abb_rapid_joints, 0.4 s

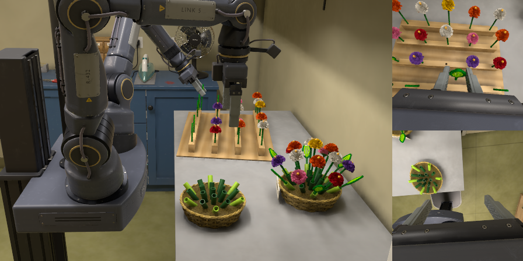R joints 0 6 16 95 -21 86 19, 389 -216 1204, 0 0 -100, 0 -100 0, 110. L joints 62 22 0 92 42 45 -104, 388 589 1011, 62 -9 -78, -15 -99 -1, 32. Torso joints 581. Base. Camera 257 -1080 1512, 6 92 -38, 100 -6 2
T_ROB_R: MoveAbsJ [-0.4,5.7,15.8,94.5,-20.9,86.1,18.8], vmax, fine, tool0;
T_ROB_R: g_MoveTo 110.0;
T_ROB_L: MoveAbsJ [62.4,21.6,-0.4,92.0,42.4,44.6,-104.0], vmax, fine, tool0;
T_ROB_L: g_MoveTo 32.5;
Set_torso [581.4];
Set_base [0.0,0.0,0.0];

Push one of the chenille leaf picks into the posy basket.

T_ROB_R: MoveAbsJ [-0.4,5.7,15.8,94.5,-20.8,86.1,18.8], vmax, fine, tool0;
T_ROB_L: MoveAbsJ [45.1,15.3,-2.2,101.0,27.6,35.2,-84.2], vmax, fine, tool0;
T_ROB_L: g_MoveTo 0.0;
